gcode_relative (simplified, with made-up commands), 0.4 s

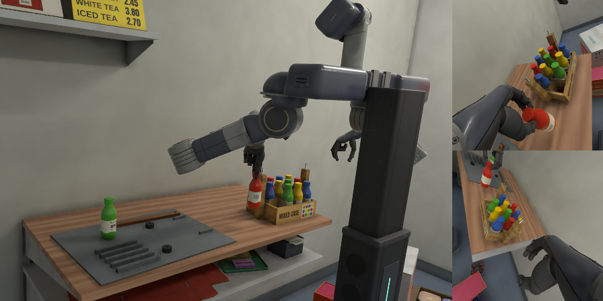R 374 -530 246, 0 0 -100, 74 67 0, 38, tips 15 21 124, 24 73 125, 7 73 125, -9 40 66, -21 39 60. L 390 -14 217, 0 0 -100, -75 67 0, 23, tips 15 -28 124, 24 -65 126, 6 -66 125, -11 -42 56, -22 -42 51. Base. Camera -626 956 564, 77 -61 -19, -61 -79 8

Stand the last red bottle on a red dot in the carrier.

T1 G91 G1 X0.0 Y0.0 Z0.0 A0.0 B0.0 C0.0 S37.9
T2 G91 G1 X6.8 Y-96.1 Z18.8 A0.3 B0.3 C-1.2 S7.9
